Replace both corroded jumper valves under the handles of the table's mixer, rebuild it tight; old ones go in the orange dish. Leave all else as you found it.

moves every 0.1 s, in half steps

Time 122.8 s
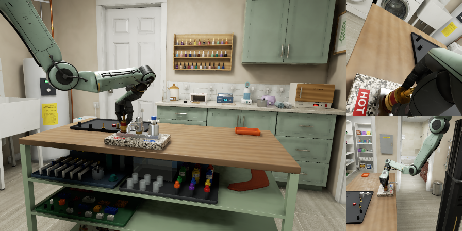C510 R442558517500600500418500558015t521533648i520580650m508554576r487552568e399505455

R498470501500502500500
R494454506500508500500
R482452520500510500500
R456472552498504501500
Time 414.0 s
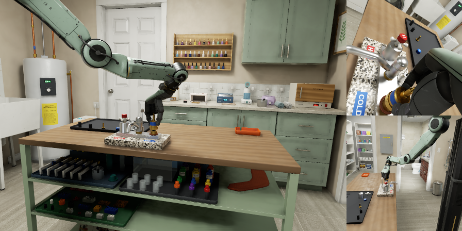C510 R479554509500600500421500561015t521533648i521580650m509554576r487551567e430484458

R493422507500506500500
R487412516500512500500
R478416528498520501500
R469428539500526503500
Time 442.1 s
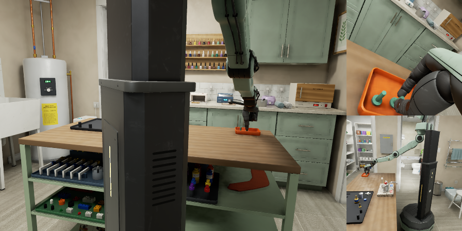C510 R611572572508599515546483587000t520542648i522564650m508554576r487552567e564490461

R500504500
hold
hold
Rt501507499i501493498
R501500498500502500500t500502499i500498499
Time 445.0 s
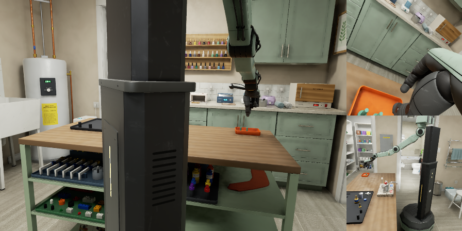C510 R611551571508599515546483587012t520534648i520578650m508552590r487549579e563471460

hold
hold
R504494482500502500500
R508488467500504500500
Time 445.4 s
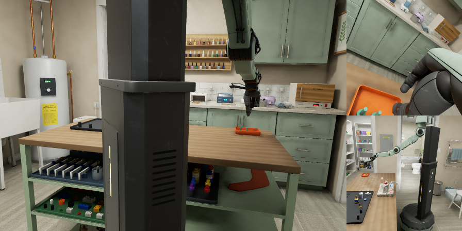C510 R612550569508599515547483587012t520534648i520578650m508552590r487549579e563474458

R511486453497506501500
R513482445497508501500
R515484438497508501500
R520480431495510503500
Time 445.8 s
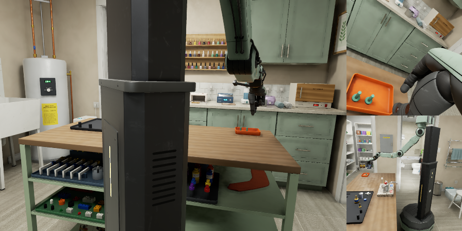C510 R615547557508599513552485584012t520534648i520578650m508552590r487549579e560487446

R521476421495512503500
R523474413495512503500
R523474407494512505500
R526470405494514505500
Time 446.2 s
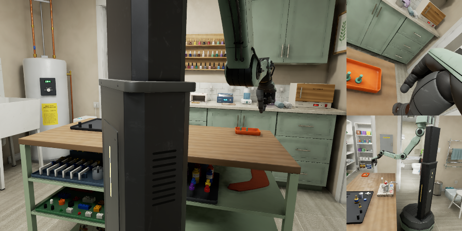C510 R619541538506599510560489579012t520534648i520578650m508552590r487549579e558496434

R526472405495514503500
R526472405495514503500
R526472405494514505500
R526472405494512505500
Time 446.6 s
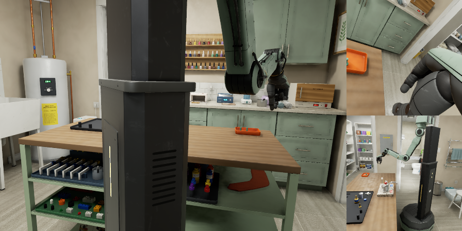C510 R624535519505600507567491574012t520534648i520578650m508552590r487549579e556502422

R526472405492512504500
R526472405492514504500
R525472407494514505500
R526474405494514505500
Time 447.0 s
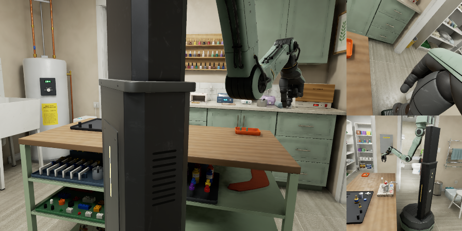C510 R630528496503600503575496566012t520534648i520578650m508552590r487549579e555505414

R525472407494514505500
R523474415494512505500
R521478427496510505500
R515488452497506503500
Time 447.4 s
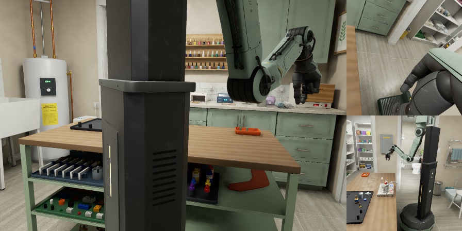C510 R634523479500600501580499560012t520534648i520578650m508552590r487549579e555507408

R506496481
hold
hold
hold
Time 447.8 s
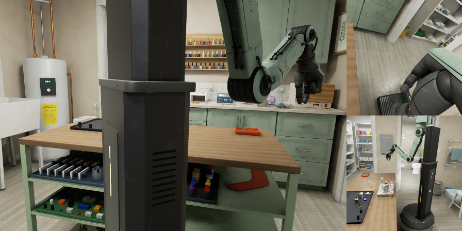C510 R634523478500600500580500559012t520534648i520578650m508552590r487549579e556507408

hold
B499500498
B495500494
B490500489
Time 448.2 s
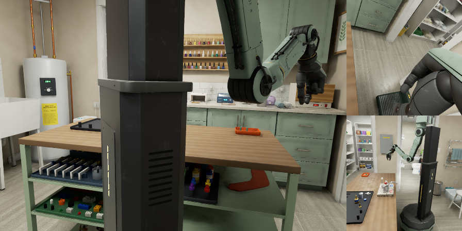C510 R636523475499600500582500558012t520534648i520578650m508552590r487549579e555507407

B485500487
B480500484
B476500480
B471500476
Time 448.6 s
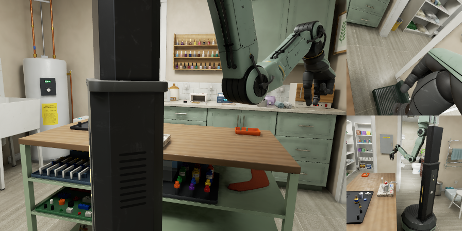C510 R635523462499600500586500552012t520534648i520578650m508552590r487549579e550507400

R500498498 B467500473
B463500468
B460500462
B456501456
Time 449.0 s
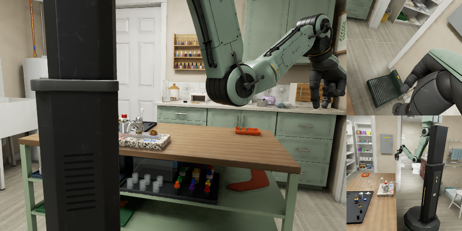C510 R629522441499600500591500542012t520534648i520578650m508552590r487549579e538507389

B452501450
B449501447
B447501443
R498500500 B445502439
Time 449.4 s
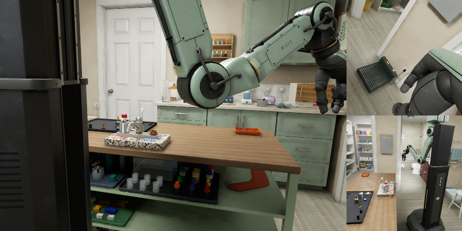C510 R616522408500600500597500524012t520534648i520578650m508552590r487549579e519507376

R500500500500502500500 B443502435
B442503434
B440503431
B439503430
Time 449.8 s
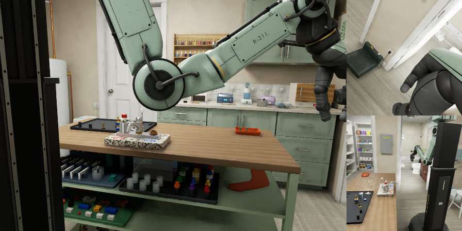C510 R596523376499600501600501502012t520534648i520578650m508552590r487549579e494507365

R498500501 B439503430
B439504429
B439504430
B439504432
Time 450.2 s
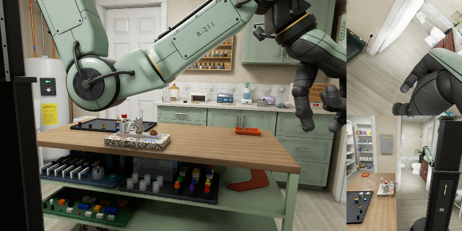C510 R568523347500600501598500481012t520534648i520578650m508552590r487549579e467507358

B440503434
B442503435
B444503436
R501500502 B446503438
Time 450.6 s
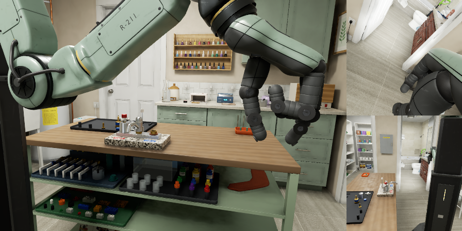C510 R538522328500600501592500462012t520534648i520578650m508552590r487549579e440507358

B448503442
B452503445
B455503450
B458502454
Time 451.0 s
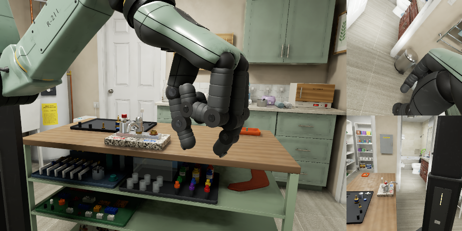C510 R510522315500600501585500447012t520534648i520578650m508552590r487549579e418507362

B462502459
B466502462
R503500500 B470502467
B475501473
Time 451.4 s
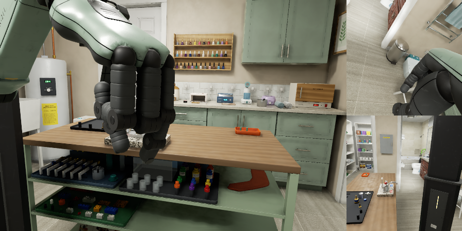C510 R490522310500600501578500438012t520534648i520578650m508552590r487549579e403507367

B479501478
R503502502 B484501483
R503502502 B488501487
B493501492
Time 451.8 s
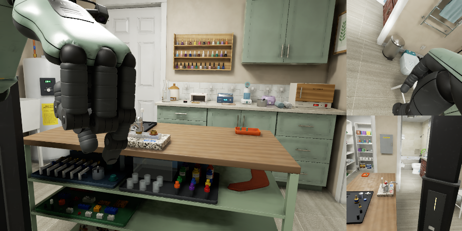C510 R481522310500600501575500434012t520534648i520578650m508552590r487549579e396507371

hold
B500501500
B501501504
B501501508
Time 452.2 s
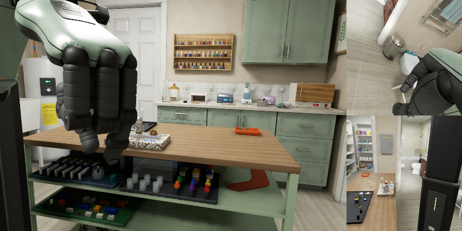C510 R482523311500600501576500435012t520534648i520578650m508552590r487549579e396507371

B500501512
B499501516
B500501521
R502500501500498500500 B500501525
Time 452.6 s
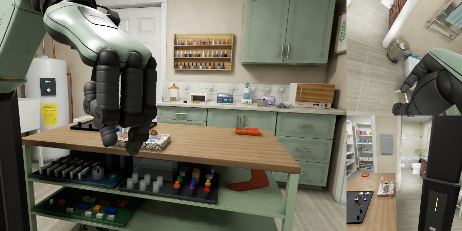C510 R487522318500600501579500439012t520534648i520578650m508552590r487549579e397507373

B500501528
B500501532
B500501535
B500501538
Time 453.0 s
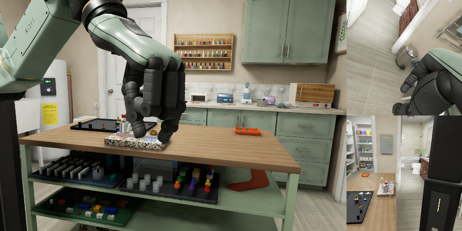C510 R496522331500600501585500448012t520534648i520578650m508552590r487549579e401507377

B500501541
B499501544
B499501547
R499500501 B500501551
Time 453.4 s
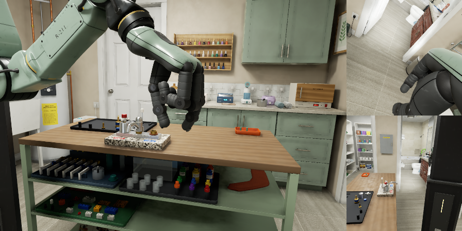C510 R504523349500600501591500459012t520534648i520578650m508552590r487549579e404507383

B500501553
R501500502 B499501554
B499501557
B499501561
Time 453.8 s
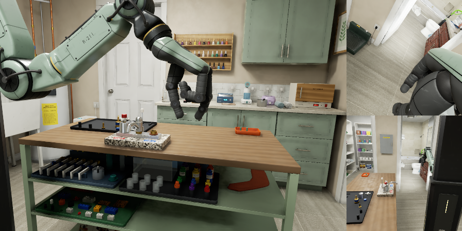C510 R512522378500600501597500477012t520534648i520578650m508552590r487549579e407507392

B499501562
B499501564
B499501566
B499501566
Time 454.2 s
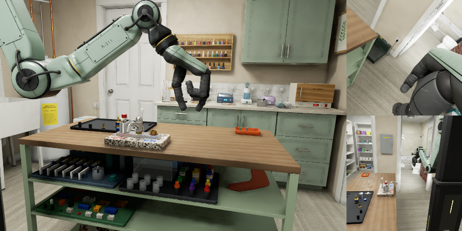C510 R515523410500600500600500496012t520534648i520578650m508552590r487549579e409507402

B499501568
B499501569
B499501570
B499501571
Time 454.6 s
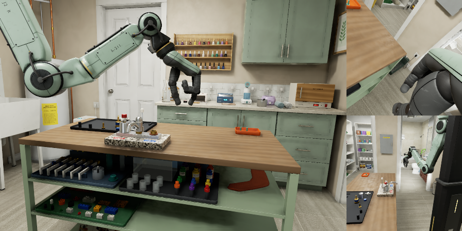C510 R511522443499600500598500517012t520534648i520578650m508552590r487549579e409507414

R498500500 B499501572
B499501572
B500501572
B500501572
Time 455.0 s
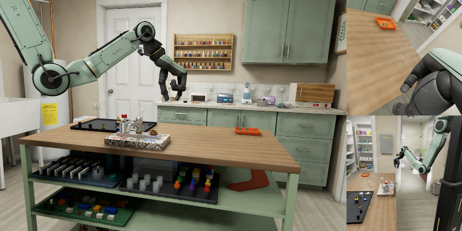C510 R499522477499600500592500539012t520534648i520578650m508552590r487549579e406507426

B499501570
B499502570
B499502571
B499502570
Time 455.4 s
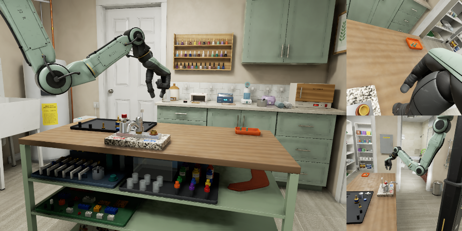C510 R480523506499600500582500558012t520534648i520578650m508552590r487549579e401507436

B499502569
B499502567
B499502565
B499502564
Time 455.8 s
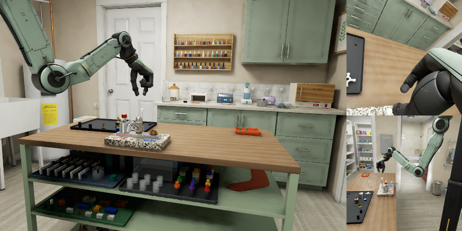C510 R458523529499600500568500573012t520534648i520578650m508552590r487549579e394507445

B499502563
B499502561
B499502558
B499502555
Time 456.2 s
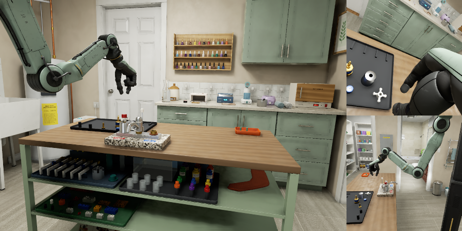C510 R436523544499600500555500583012t520534648i520578650m508552590r487549579e387507452

B499502553
B498502551
B498502548
B498502546
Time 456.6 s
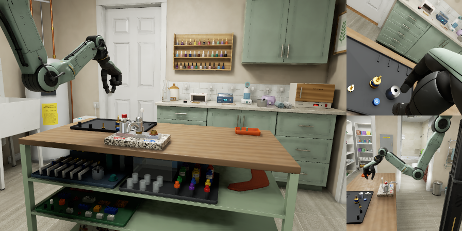C510 R411522557499600500540500592012t520534648i520578650m508552590r487549579e379507456

B498502542
R503500500 B498503539
B498503537
B498503533
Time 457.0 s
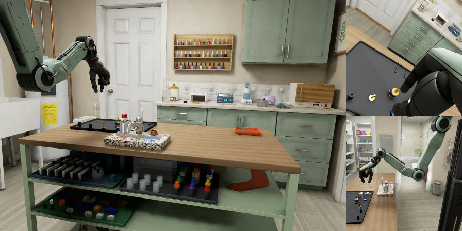C510 R394523562499600500529500596012t520534648i520578650m508552590r487549579e373507459

B498503530
B499503527
B499503523
B499503518
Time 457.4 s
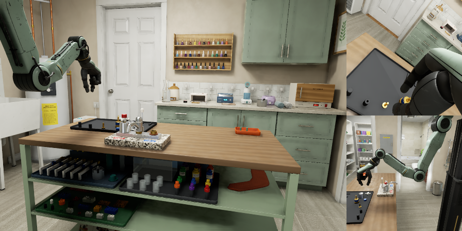C510 R382523565500600500522500598012t520534648i520578650m508552590r487549579e369507460

R503500501 B499503514
B499503511
B499503507
B499503504
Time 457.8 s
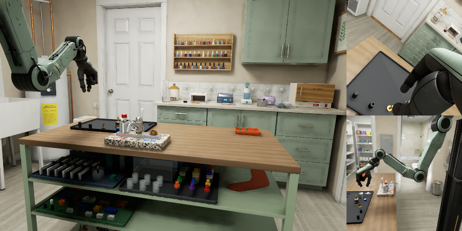C510 R377522565500600500519500598012t520534648i520578650m508552590r487549579e367507460

hold
hold
hold
R508516507 B500500500
